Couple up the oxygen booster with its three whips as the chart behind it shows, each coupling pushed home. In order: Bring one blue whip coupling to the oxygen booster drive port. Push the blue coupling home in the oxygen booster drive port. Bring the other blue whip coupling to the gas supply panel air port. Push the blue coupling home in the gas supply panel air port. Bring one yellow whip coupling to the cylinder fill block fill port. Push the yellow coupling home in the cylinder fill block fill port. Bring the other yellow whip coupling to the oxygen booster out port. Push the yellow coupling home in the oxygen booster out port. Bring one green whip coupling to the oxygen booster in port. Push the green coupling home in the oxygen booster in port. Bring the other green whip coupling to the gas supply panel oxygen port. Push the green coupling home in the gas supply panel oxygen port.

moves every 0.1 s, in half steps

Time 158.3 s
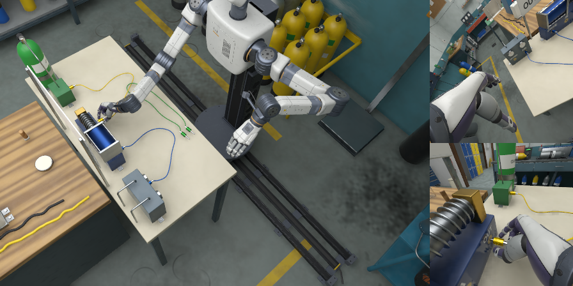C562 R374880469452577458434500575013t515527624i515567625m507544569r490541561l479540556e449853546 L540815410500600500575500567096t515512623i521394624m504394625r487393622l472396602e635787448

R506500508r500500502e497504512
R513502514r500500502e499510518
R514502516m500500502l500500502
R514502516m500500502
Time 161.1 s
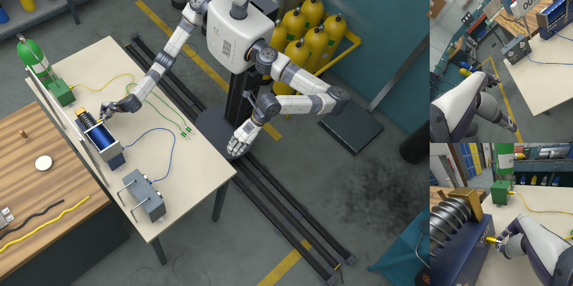C562 R375880471452577459435500576000t513538624i516555626m506544564r490541557l479540552e449853546 L540815410500600500575500567096t515512623i521394624m504394625r487393622l472396602e635787448

R500498500
R502498501m500501499r500501499l500501499
hold
R500498500t503518493i504478491r500501499
Rt503512496i503485494r500501499
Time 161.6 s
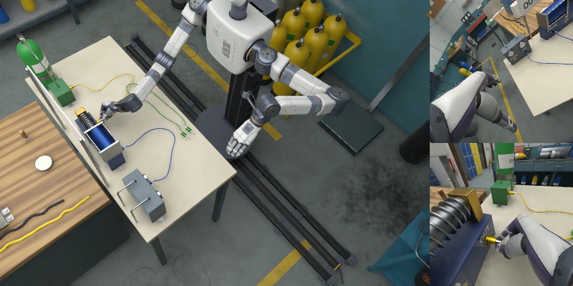C562 R375880471452577458434500575000t514537624i516555626m506545563r490543556l478541551e449854547 L540815410500600500575500567096t515512623i521394624m504394625r487393622l472396602e635787448

Rt502510497i502487496
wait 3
Ri502486495
hold
hold
Rt502510497i502488496m500499501r500500501l500500501
Rt502504498i501496498m500499505r500499502l501499503
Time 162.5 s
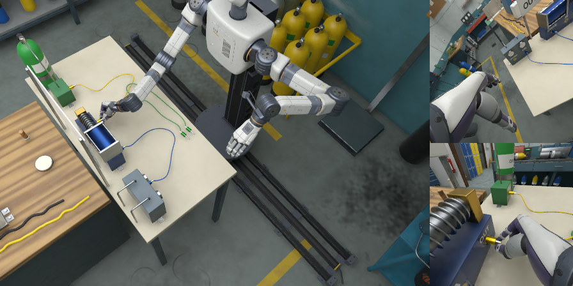C562 R375880471452577458434500575000t514536625i516555626m506545563r490543556l478541551e449854547 L540815410500600500575500567096t515512623i521394624m504394625r487393622l472396602e635787448

Rt501497500i499505499m500499508r500498506l501498507
Rt501495500i499508499m500499509r500498509l500498504
Rt501495500i499508499l500499503
Rm500499504l500500502
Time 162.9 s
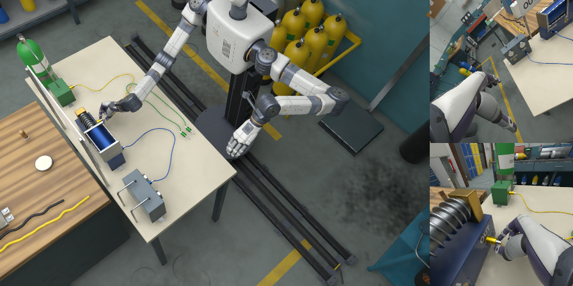C562 R375880471452577458434500575005t515532624i515561625m506544572r490541564l478539556e449854547 L540815410500600500575500567096t515512623i521394624m504394625r487393622l472396602e635787448

Ri500502500m500500502r500500502
hold
R500498500t500495500i500505500l500500502
R501494502
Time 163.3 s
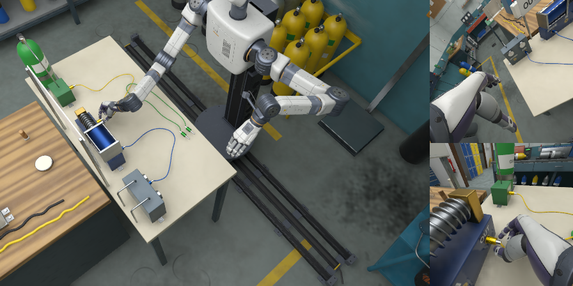C562 R375880471452577458434500575009t515530624i515564625m506544574r490541566l478539558e449854547 L540815410500600500575500567096t515512623i521394624m504394625r487393622l472396602e635787448

R505486505500498500500
R508476509500494500500
R509468511500490500500
R513462512500484500500e486510534
